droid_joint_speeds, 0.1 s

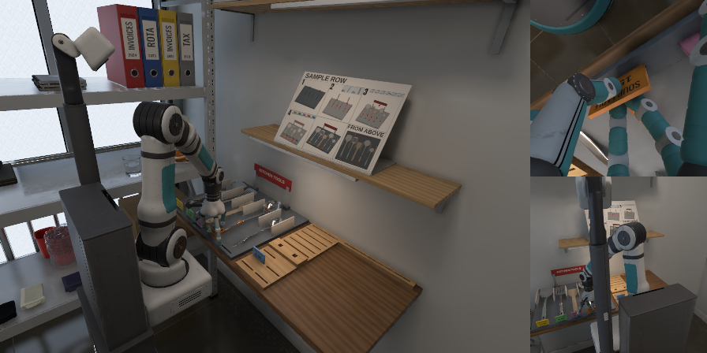R joints -32 0 138 -1 45 32, 340 174 32, -3 -3 -100, 100 1 -3, 4, tips 0 -10 146, 100 -33 140, 7 8 147, -6 7 147, -90 -29 145. Torso joints 609. Base. Camera -200 -707 748, 62 67 -41, 75 -66 6

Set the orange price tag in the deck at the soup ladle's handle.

[0.00, 0.00, 0.00, 0.00, 0.00, 0.00, 0.95, 0.000, -0.015, 0.001, 0.000, 0.000, 0.000, 0.007, 0.013, 0.005, -0.007, 0.013, 0.001, 0.000, 0.000, 0.000, 0.000, 0.000, 0.000, 0.00]
